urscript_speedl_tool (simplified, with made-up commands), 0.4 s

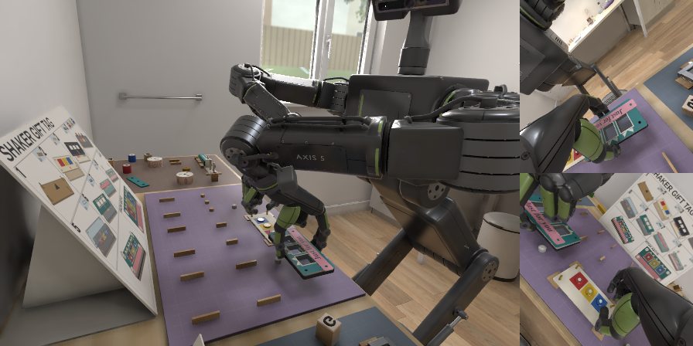R 19 315 663, 0 100 1, -78 0 -62, 15, tips 17 25 106, 17 68 107, 6 43 74, -10 40 66, -22 40 59. L 85 292 477, -1 100 1, -92 -1 -39, 55, tips 15 -11 124, 24 -81 125, 6 -81 125, -10 -43 56, -22 -42 51. Base. Camera 345, 1 31 95, 100 -5 0

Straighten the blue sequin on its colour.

right: speedl(in_tool([-0.001, 0.000, 0.002, 0.00, 0.00, 0.00]), a=5)
right: rq_move(215)
right: set_thumb([0.000, 0.000, 0.000])
right: set_index([0.000, 0.000, 0.000])
right: set_middle([0.000, 0.000, 0.000])
right: set_ring([0.000, 0.000, 0.000])
right: set_little([0.000, 0.000, 0.000])
left: speedl(in_tool([0.001, 0.000, 0.000, 0.00, 0.00, 0.00]), a=5)
left: rq_move(149)
left: set_thumb([0.000, 0.000, 0.000])
left: set_index([0.000, 0.000, 0.000])
left: set_middle([0.000, 0.000, 0.000])
left: set_ring([0.000, 0.000, 0.000])
left: set_little([0.000, 0.000, 0.000])
set_base([0.000, 0.000, 0.000])
